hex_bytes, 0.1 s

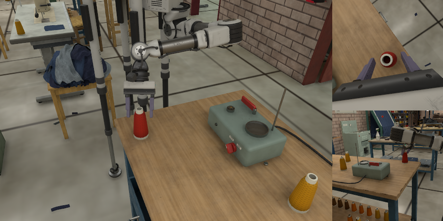R -93 572 752, -1 86 -51, -100 0 1, 72. Camera 671, 0 59 80, 100 0 0

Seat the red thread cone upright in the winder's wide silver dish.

7FA7F881380080080058D
